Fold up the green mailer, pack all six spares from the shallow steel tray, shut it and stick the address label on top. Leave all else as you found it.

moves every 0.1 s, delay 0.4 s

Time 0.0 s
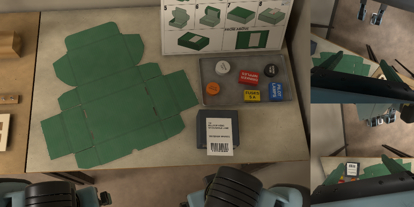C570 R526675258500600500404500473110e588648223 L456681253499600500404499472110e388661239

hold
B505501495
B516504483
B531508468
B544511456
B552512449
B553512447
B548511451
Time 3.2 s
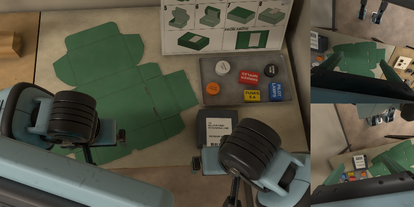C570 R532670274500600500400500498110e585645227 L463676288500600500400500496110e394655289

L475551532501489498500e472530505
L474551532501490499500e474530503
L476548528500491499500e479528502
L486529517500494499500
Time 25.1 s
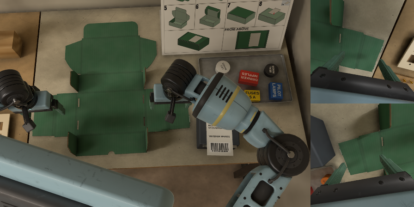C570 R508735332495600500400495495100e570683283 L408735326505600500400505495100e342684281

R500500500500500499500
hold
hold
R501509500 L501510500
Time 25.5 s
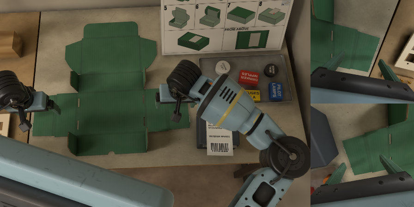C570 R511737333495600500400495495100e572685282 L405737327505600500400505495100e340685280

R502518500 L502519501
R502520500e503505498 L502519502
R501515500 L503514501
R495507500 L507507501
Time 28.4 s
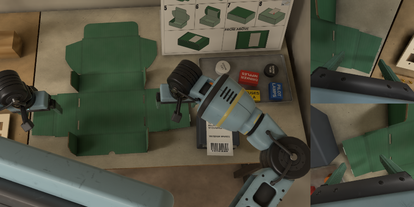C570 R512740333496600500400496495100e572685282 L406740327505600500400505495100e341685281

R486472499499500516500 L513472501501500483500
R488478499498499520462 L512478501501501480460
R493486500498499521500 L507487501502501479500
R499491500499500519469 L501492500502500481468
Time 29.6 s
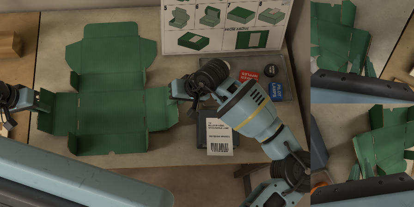C570 R509732333458591498409458495007e580690274 L410732327542591502409542495007e332692273

hold
R503500501
hold
hold
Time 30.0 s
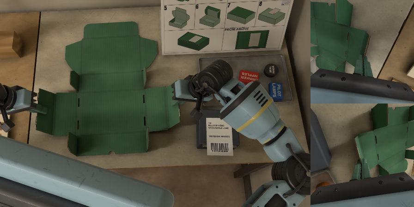C570 R510733333457590498410456495002e581691273 L408733327543590502410543496002e330693271

R496493499501500491500 L504493501499500508500
R489486499501500484500e483481516 L511485501499500515500e520479521
R485481499501499483500e479475520 L515480501499500517500e528472525
R483480498501499485500 L517479501498500516500
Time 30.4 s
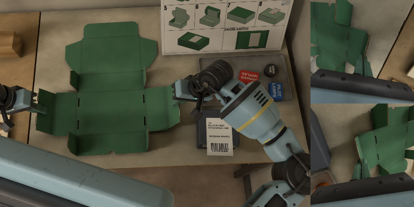C570 R510733333456590498410456495002e581691273 L408733327544590502410544496002e330693271

R480480498501499486500 L520480502499500514500
R478483498501499487500 L522483502499500513500
R477486498500499488500 L523486502499500512500
R476489498500499489500 L525488502499500510500
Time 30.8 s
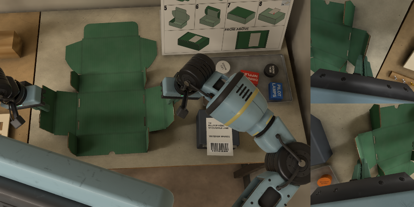C570 R505726333479598499402479495002e572682281 L413725328521598501402521495002e341683280

R475493498500499492500 L526491502499500507500
R475495498500499495500 L524494502499500505500
R484498498 L515497501
R494500499500499500500
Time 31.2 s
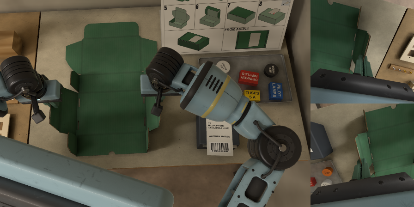C570 R497719333497600500400497495002e563676287 L421719328503600501400503495002e352676286

hold
hold
R509499500500499505518 L490499500500499496518
R519498501499499508533 L480497499500499492533
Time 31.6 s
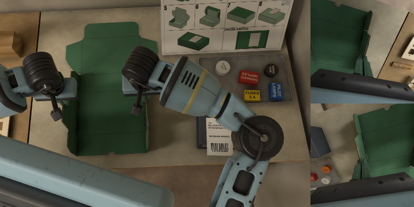C570 R489717332504600501400504496002e552672292 L429717328496600500400496496002e364673291

R524496502499499508500 L477496498500500491500
R523494502500500508514 L477494498500500492517e473501486
R523487501500500509500 L477487498500500491500e473500484
R520481498500500509490 L481481496501497490500
R505485485506500504500e519495484 L499484489503483489500
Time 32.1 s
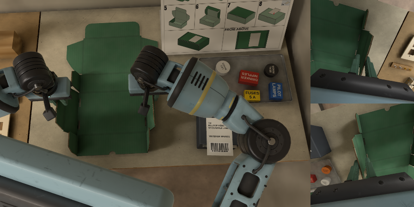C570 R495717333497600500400497495034e560675288 L424716328504600501400504495031e354675287

R490494471512501499500e514491486 L519490481505468489500
R485504466514501496500 L526496476505463490500e489489488
R486513468514501496500 L525500476504464490500e492489490
R488518472513502496500 L523503478504466490500e496492494
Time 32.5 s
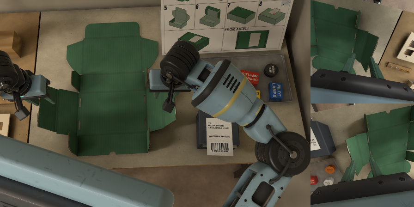C570 R503711332484599502401484495031e570675281 L415710327518598503402518490041e343675280

R488518474512502496500 L522505479504467490500e501492498
R488518474512501497500 L521506479504468490500e507490502
R489518474512501497500 L521506479504468490500e514487506
R489517476511501496500 L521506480504469491500e521485510
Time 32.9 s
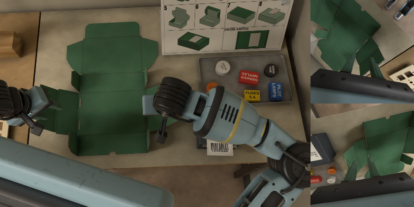C570 R498712319489597521401490493031e573673278 L425709318526594520421533448041e340671277

R491514480508500497500 L521510481503469491500e529494518
R494510486 L522516481503469491500e538510528
R496507492 L522522486503476493500
R499503497 L519529494501488497500
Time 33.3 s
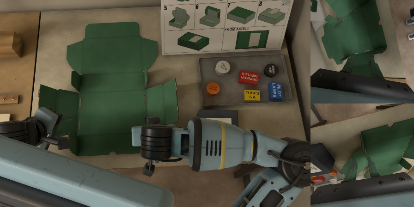C570 R492721306496591541400498495031e570672280 L435711307524588541465548419041e346665279

L513528498500497499500
L508521500
L504512500
hold
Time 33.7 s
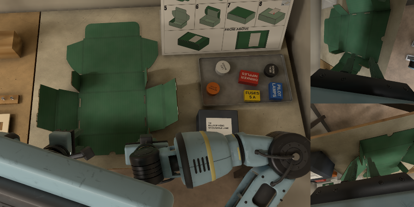C570 R489725301498589546400500494031e567672282 L443718300516584553501553415041e358668287

L500501500
hold
hold
R499517509500501500488
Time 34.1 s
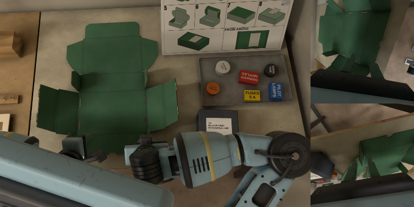C570 R489725301498589546400500494031e567672282 L447727300515583553504553415041e364673291

R498532517 L500500499
R498526514
R499512507500500500482
R500503501
hold
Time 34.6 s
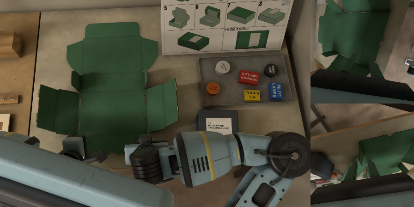C570 R489728303498589546400500495024e567674283 L447727300515583553504553415041e364673291

hold
R500500501498500500500
R500498506486500499500
R499495511474500498500
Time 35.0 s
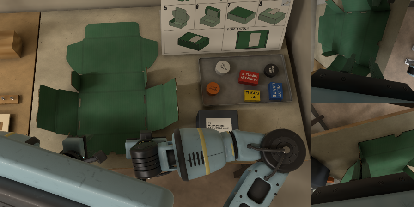C570 R488735306498589545400500495002e567679285 L447727300515583553504553415041e364673291

R499495513468500498500
R498495514467500499500
R498497514467500499500e476504515
R498500514467500498500
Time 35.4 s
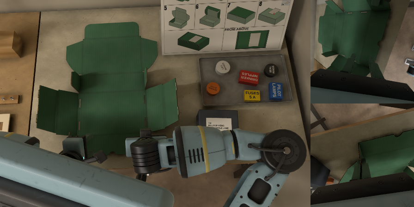C570 R489734308499595532400501495002e566678285 L447727299515583553504553415041e364673291

R499503514467499498500
R499504513469499498500e463513518 L500501501500500500479
R499503508480500498500e475505510 L500510507
R500502503493500499500 L499521513
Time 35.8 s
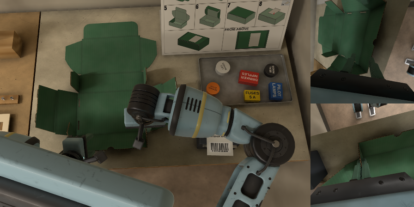C570 R488732314501599483400500495002e556681292 L447727299515583553504553415041e365673291

L498527516
L499526516
L499520512
L499511508500500500480
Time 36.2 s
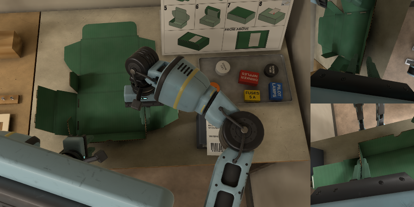C570 R488733319502586449400500496002e546684297 L447730302515584553504553415020e364676292

hold
L500501501
hold
hold
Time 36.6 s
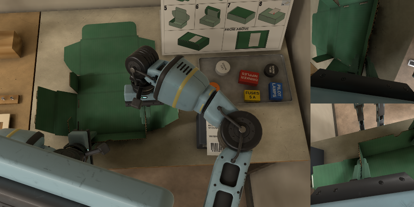C570 R488733319502586449400500495002e546684297 L447740307515584553504553415020e363682292

hold
R500500500500500500518
hold
hold
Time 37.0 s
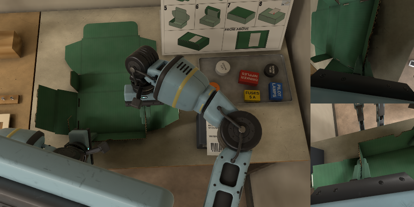C570 R488733319503586449400500495002e546684297 L447741308515583553504553415003e363683292

hold
R500495503503500500500 L500501500495500501500
R499485508511500501500 L499501502485500500500
R499478513517500501500 L499500503477500499500e494499497
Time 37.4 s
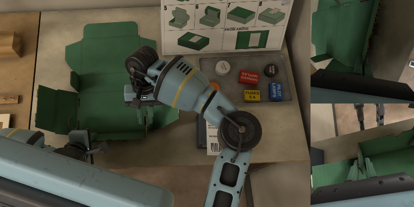C570 R488733319503586449400500495020e546684297 L447741308515583553505553416003e363683292

R499475514518500501500 L499500504475500499500
R499480517514501501540 L500500504475500499500
R500490523508503500500 L500500504475500499500
R499498528504512497500 L500502503480500499500
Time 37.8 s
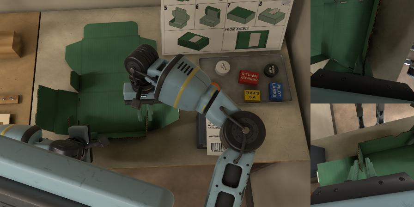C570 R488729321502591459400500495020e547681296 L447741309516590541504541409003e361683292

R499500529505530493500e488492502 L500507501490500500500
R499499528507543491500e489489501 L500508499
R500499528508548492500e492491500
R500500529508548493500e491494501
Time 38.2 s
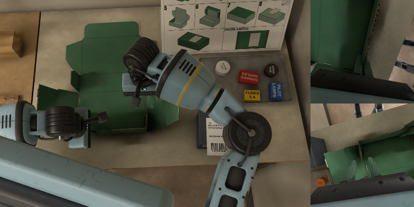C570 R488722330501597475400501500042e548675294 L447740310518598506504505400003e360685292

R500500530508549495500e490494502
R499500529508549496500e490494501
R500500529508548497500e490496501
R500504527506540499500e490501502
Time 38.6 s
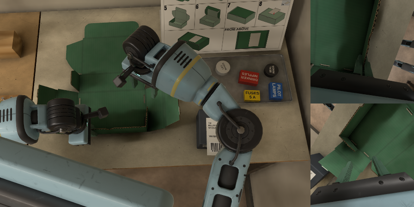C570 R488722342501599485421509560060e542672296 L447741311518598502504502400003e361686292

R500512522504523500500e490506504
R500517515502508500500e492507504
R500515507501502500500
R500510502
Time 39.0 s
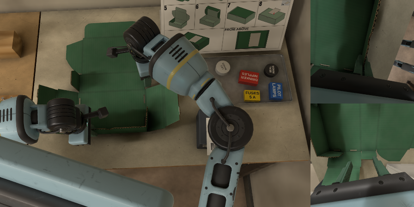C570 R488722355500600498481502598060e538670296 L447741311518598502504502400003e361686292

R500505500
hold
hold
R501502498
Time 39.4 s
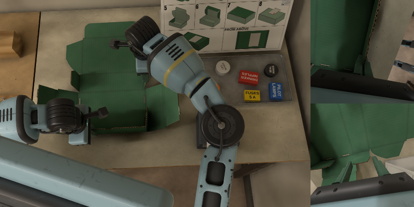C570 R488728360500600500496500600060e534672298 L447741311518598502504502400003e361686292

R501503495
R501504493
R501503492
R501498490499499500500
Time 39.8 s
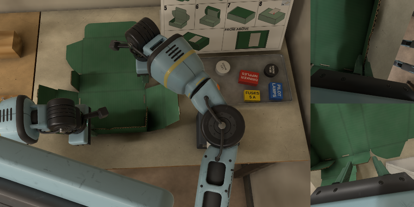C570 R488729359500600501495499600060e535673298 L447741311518598502504502400003e361686292

R501493486499499500496
R501493483
R501494482499500500489
R501497484
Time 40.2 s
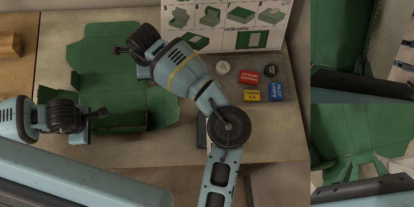C570 R488730356500600501495499600061e538673297 L447741311518598502504501400003e361686292

R501500485498500500489
R501502485
R501505484498500499493
R501507484
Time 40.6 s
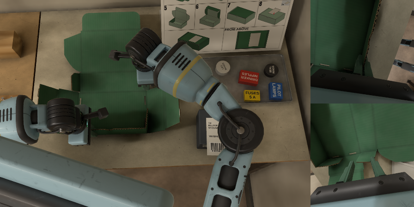C570 R488725350500600502495498600047e543670295 L447741310518598502503501400003e361687292

R501509484
R501511483
R501513481
R502515482
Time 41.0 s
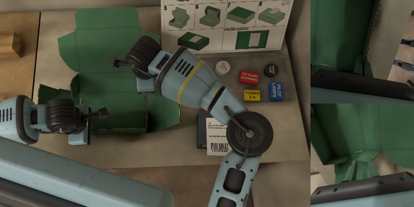C570 R489725343500600503495498600030e548668292 L447741310518598502503501400003e361687292

R502516484
R502516488499500500500
R501514493500500500500
R501511498
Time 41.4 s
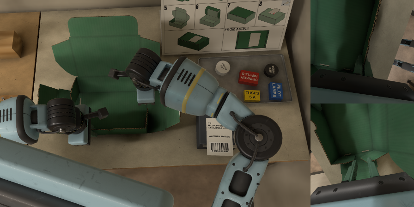C570 R489727336500600502495498600030e551668291 L447741310518598502503501400003e361687292

hold
hold
R501509499499500500492
R501509498e502500499
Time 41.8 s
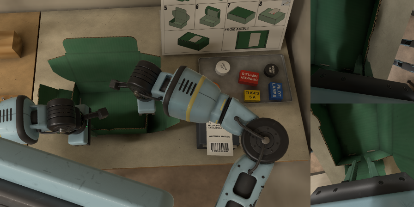C570 R489730331500600504494496600029e555669289 L447741310518598502503501400003e361687292

R501508499 L500508500499498501500
hold
R501507499
hold
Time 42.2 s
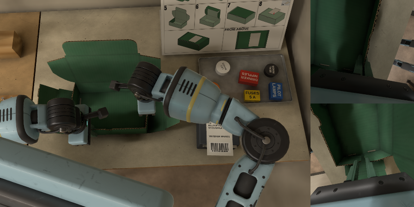C570 R489730331500600504495496600021e555669289 L447741310518598501503501400003e361687292

hold
L500504500499498501517
L499496500
L499478500
R501507499 L498459501501502500500e498476497
L494454502505515499500
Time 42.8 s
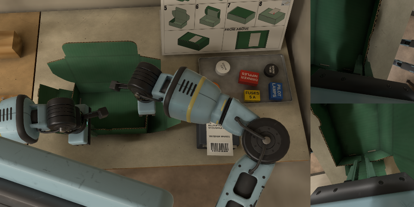C570 R489731331500600504495496600020e555669289 L447741310518598501503500400003e361687292

L489457504509529497500
L477467507511538497500
L466477512512542497500
L462484514512542496500
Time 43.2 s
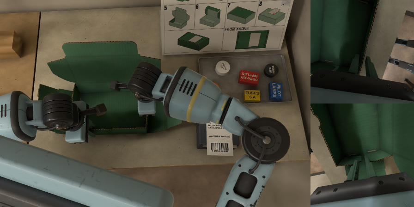C570 R489731331499600504495496600020e555668289 L446731310518598501502500400020e361681291

L461488514512542496500
L461491513512541497500
L462493513512540497500
L461496514511538497500e481518486
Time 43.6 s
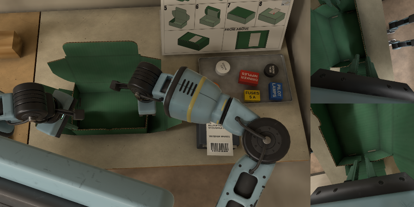C570 R489731331499600504495496600020e555668289 L437716314524597505452516414020e351679286

L458500515510532498500
L457507514507523499500
L460516513504512500500
L469527510
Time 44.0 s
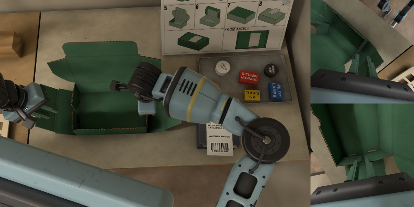C570 R489731331500600504495496600020e555669289 L418711321535594503411534469020e337687277

L481538505
L497535502
L515517502
L527502502
